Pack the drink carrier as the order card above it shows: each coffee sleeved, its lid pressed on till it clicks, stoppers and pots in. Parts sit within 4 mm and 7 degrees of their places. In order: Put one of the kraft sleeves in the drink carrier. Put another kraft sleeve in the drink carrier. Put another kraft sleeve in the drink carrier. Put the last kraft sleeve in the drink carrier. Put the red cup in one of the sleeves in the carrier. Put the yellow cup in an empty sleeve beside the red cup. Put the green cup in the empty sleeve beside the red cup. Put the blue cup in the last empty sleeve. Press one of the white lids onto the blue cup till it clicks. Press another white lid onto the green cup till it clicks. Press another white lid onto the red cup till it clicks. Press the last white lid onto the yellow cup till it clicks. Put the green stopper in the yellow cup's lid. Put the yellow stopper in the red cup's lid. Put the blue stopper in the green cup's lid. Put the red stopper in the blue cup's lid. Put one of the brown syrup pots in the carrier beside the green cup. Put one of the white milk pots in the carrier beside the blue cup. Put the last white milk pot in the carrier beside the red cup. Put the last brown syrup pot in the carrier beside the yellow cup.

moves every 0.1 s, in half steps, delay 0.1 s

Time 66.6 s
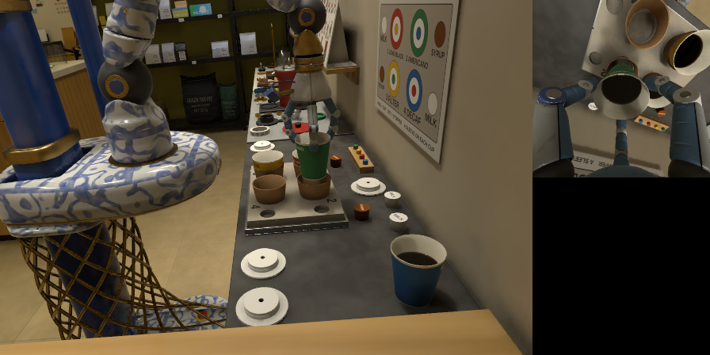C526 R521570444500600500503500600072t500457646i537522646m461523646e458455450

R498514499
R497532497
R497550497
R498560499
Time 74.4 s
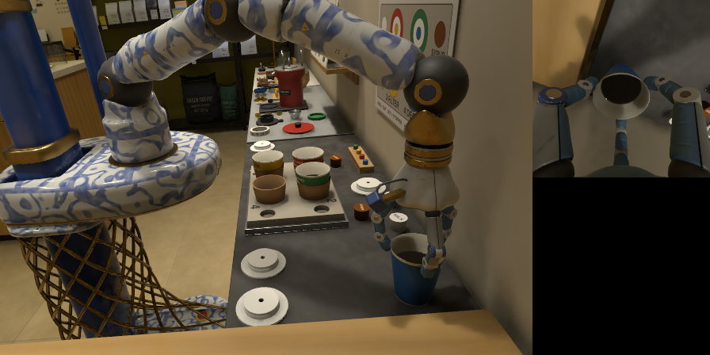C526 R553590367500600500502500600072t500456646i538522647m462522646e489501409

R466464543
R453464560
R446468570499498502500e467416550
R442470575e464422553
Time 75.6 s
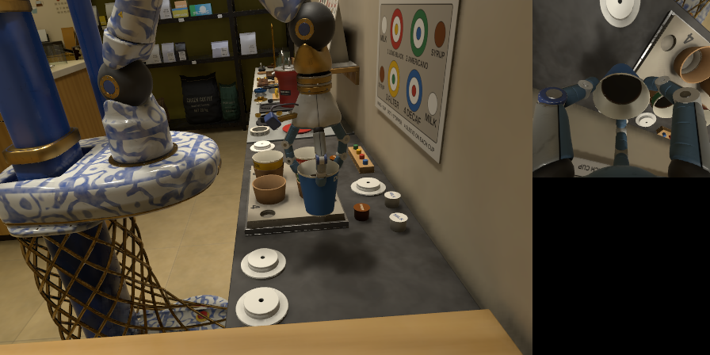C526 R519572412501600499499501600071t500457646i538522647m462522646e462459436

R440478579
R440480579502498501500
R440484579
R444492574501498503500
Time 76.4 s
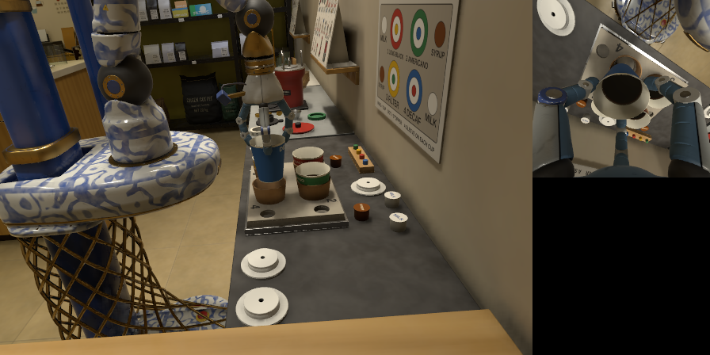C526 R495569442500600499497501600071t500457646i538522647m462522646e438448448

hold
R499500502502500501500
hold
R500498500
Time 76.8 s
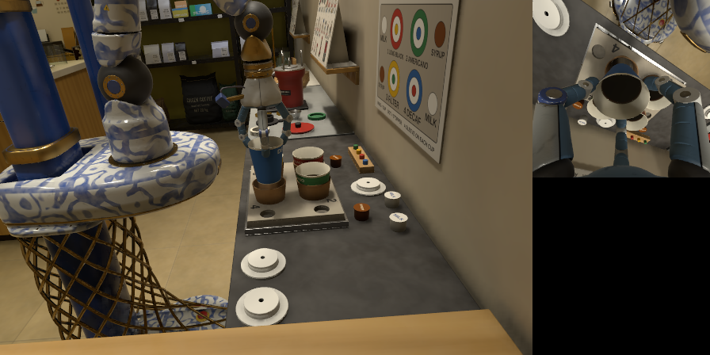C526 R495570443500600500497500600071t500457646i538522647m462522646e439448448

hold
hold
R500516500
R500536500
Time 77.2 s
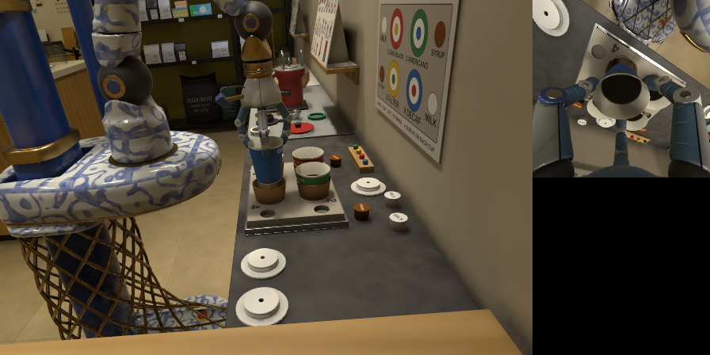C526 R495571443500600500497500600071t500457646i538522647m462522646e439448448

R501552498
R498558499
R498556499
R500548500
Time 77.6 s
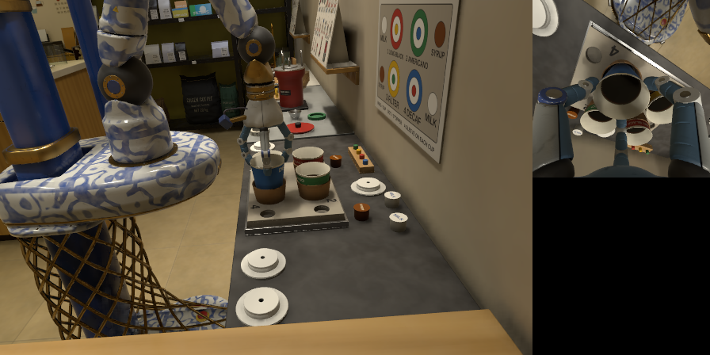C526 R494583443499600500497500600071t500457646i538522647m462522646e449451447

R500532500
R500516500i485493497m515493497
R500506500
hold
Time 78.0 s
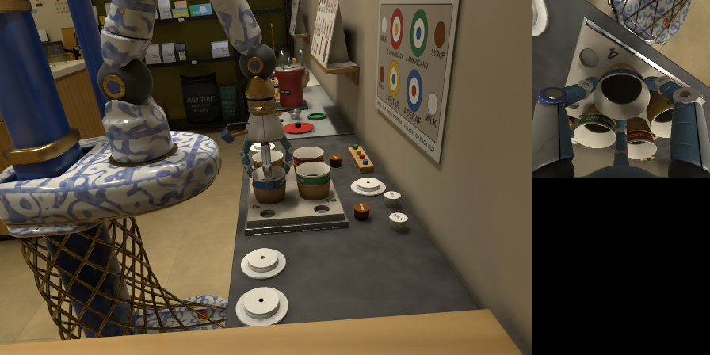C526 R495589443500600500497500600071t500457646i538522647m462522646e457454446

hold
Rt500505499i492496499m508497499
Rt500499500i500500501m500500501
Ri501500500m499500500
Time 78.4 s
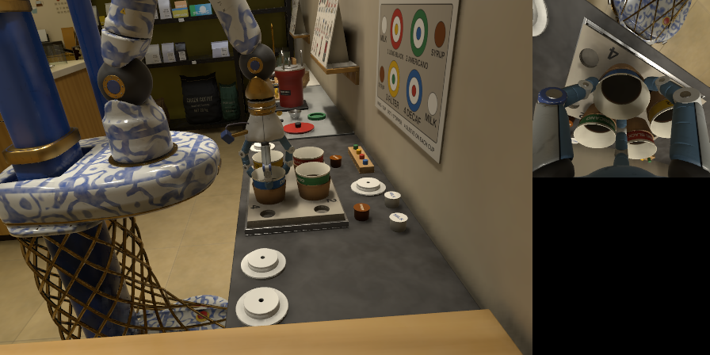C526 R495589443500600500497500600072t500456646i538523647m462522646e457454446

R501498498t500498500i501501500m499501500
Rt500498500i501501499m498501499
R500496500t500497500i502501500m498501500
R500480500t500492500i507504500m493504500
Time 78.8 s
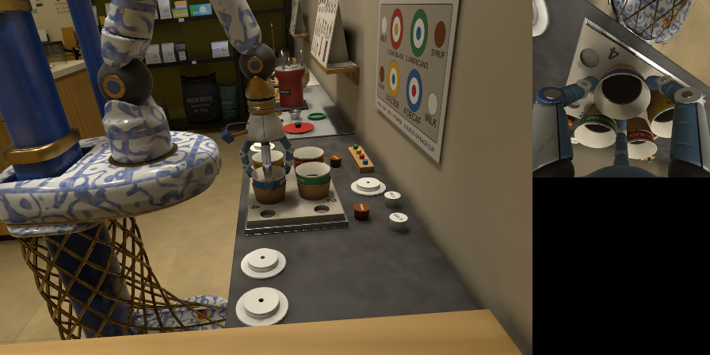C526 R495589442500600500497500600077t500454646i540524647m460524646e457454446

R500464500i506503500m494503500
R499458496t500495500
R501462485500502500500i501500500
R499474466500506500500
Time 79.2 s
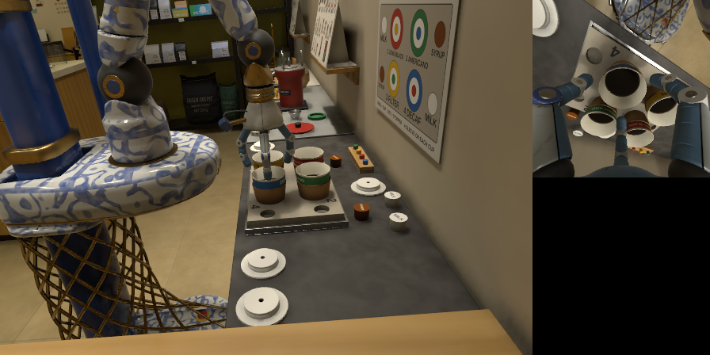C526 R495581442500600500498500600090t500447647i546527647m454527646e450452447

R496490446500508500500
R493510423499514502500
R492526408499520502500
R492538402498522499500
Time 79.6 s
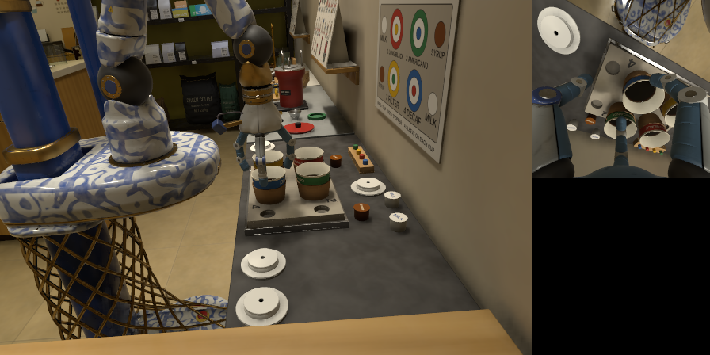C526 R494581428500600501507500600090t500447647i546526647m454527646e448451443

R492544404498522499500
R493548406498522499500e546532448
R492550408498522499500e545536446
R490550414498518499500
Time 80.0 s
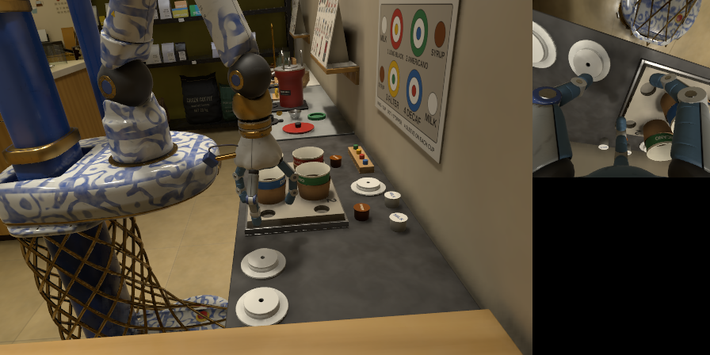C526 R492591407500600501524499597090t500447647i546526647m454527646e458457432

R493548423498514499500
R496542446498510499500
R498532470
R500516489498502499500
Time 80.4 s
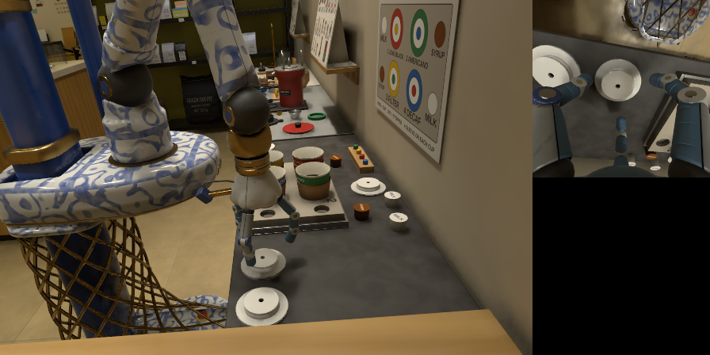C526 R491601392500600501533499595090t500447647i546526647m454527646e465465419

hold
R500500500
hold
hold
hold
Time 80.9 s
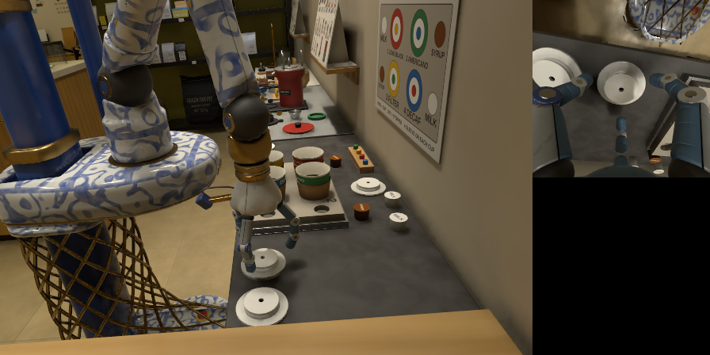C526 R491602391500600500533500594090t500447647i546526647m454527646e466467417

R500512500t500506500i496498500m505497500
R500526500t500511500i491495500m510494500
R500524500t500503500i496498500m504498500
R500516500t500506499i491495498m509495499
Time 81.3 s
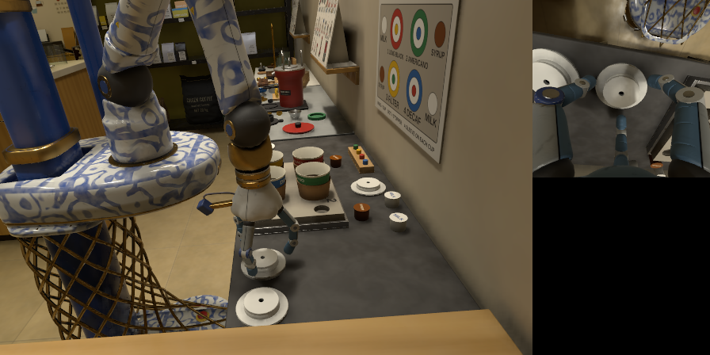C526 R491606391500600500533500594078t500454647i541524647m459523646e467469416

R500508500t500503500i498499500m502499500
R500502500t500503500i497498500m503498500
Rt500507499i492495499m508495499
Rt500501500i498499500m502499500
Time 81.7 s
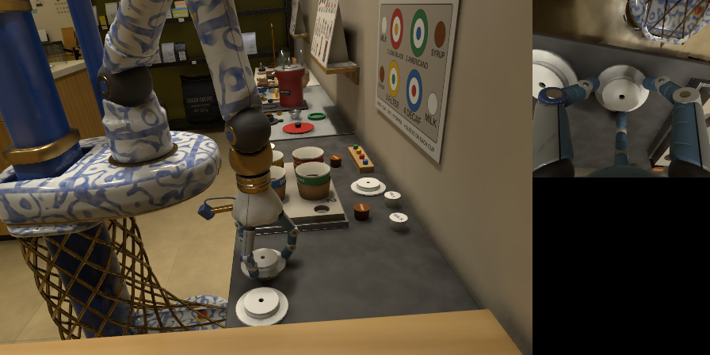C526 R491608391500600500533500594070t500457646i537521647m463521646e468470415

Rt500501500
Rt500504501i497498501m503499501
Rt500504500
Rt500504500
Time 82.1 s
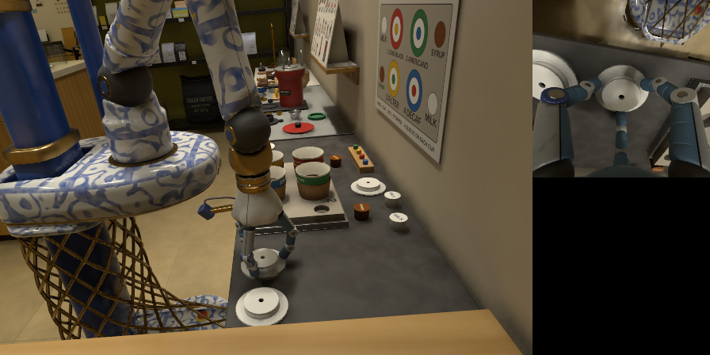C526 R491608391500600500533500594061t500461646i533519647m467519646e468470415

Rt500505500i495497500m504497500
Ri495497500m504497500
Rt500501500i498499499m501499499
Rt500504499i493496498m507496498
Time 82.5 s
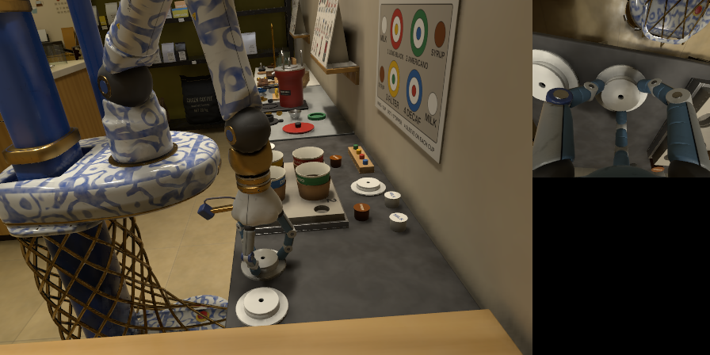C526 R491607391500600500533500594054t500465647i530517647m470518647e468470415

Rt500508498i488493496m512493496
Rt500511497i485492495m515491495
R500498500m514492495
R501486504
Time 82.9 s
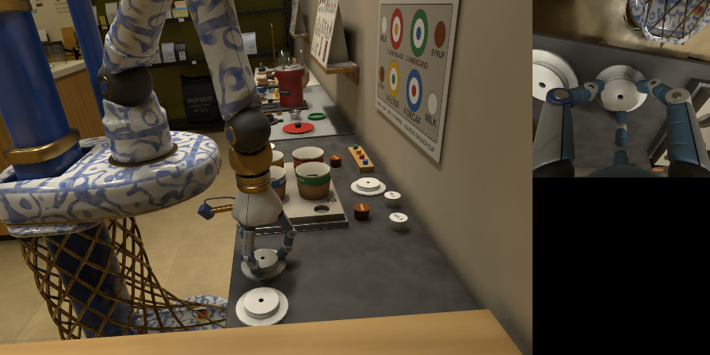C526 R491607391500600500533500594052t500465647i528516647m471517646e468470415

R500470513i487492495
R502454530t500511497
R505442546
R505438559
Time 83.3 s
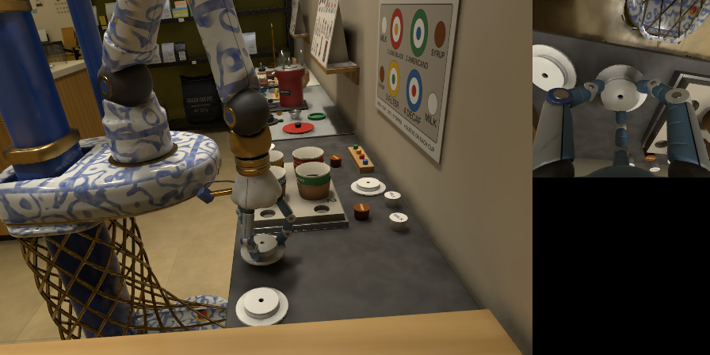C526 R492600396500600500533500594051t500465647i528516647m471516646e465466420

R504438567
R506440572
R507442577
R506448579
